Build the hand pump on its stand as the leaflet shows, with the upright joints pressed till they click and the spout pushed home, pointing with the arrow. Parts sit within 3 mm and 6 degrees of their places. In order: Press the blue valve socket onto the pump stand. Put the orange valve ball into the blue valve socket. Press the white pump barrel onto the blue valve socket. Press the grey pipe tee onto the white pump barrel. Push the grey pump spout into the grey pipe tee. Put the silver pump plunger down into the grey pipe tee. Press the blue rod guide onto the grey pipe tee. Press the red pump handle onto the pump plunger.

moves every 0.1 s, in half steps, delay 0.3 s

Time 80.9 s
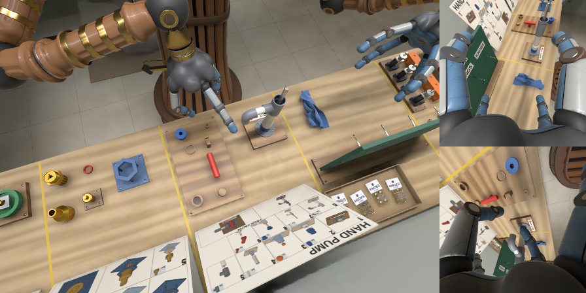C571 R489653334518596481575498566058t500461679i646500657m501539679r354500657e377611335 L620634353438559448422447534195t500610679i610500679m500390679r390500679e612655454

R455548486513502513500
R456552484510502512500
R461552488509500511500
R468548490510500510500
R476544493509502508500
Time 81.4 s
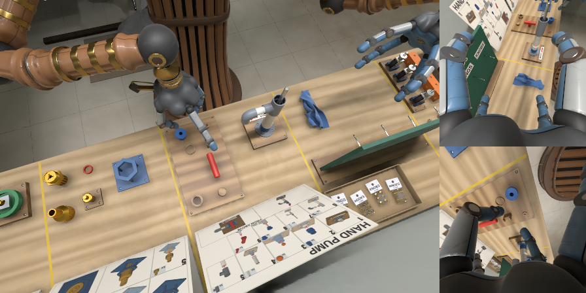C571 R476667330507599493576499565058t500461679i646500657m501539679r354500657e369615340 L620634353438559448422447534195t500610679i610500679m500390679r390500679e612655454

R485538497505502506500
R492528499
R496520501
R497512503
hold
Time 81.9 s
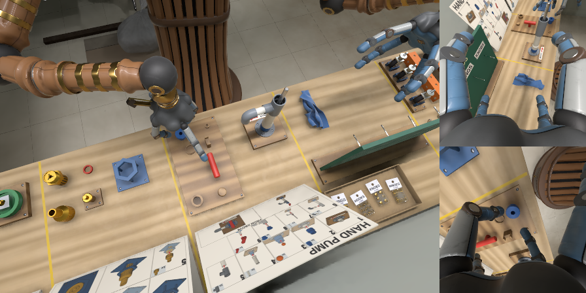C571 R469679327500600501577500564058t500461679i646500657m501539679r354500657e367618343 L620634352438559448422447534195t500610679i610500679m500390679r390500679e612655454

hold
hold
R501510502t500502499m499498499e505498496
R504524502t500508497i496500503m499488496r504500504
R504538502t500502499i500500501m500497499r500500501
R501542502t500508497i497500503m500488496r504500504
